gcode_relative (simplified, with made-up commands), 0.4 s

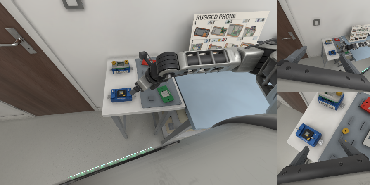R 393 -116 942, 40 27 -88, 52 -85 -3, 102. L 259 258 1410, 71 -40 -58, -55 -83 -10, 110. Base. Head -17 56. Camera 108 -21 1330, 53 -17 -83, -30 -95 0

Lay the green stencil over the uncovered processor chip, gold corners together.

T1 G91 G1 X-19.2 Y-57.4 Z-2.1 A2.3 B-3.1 C25.4 S110.0
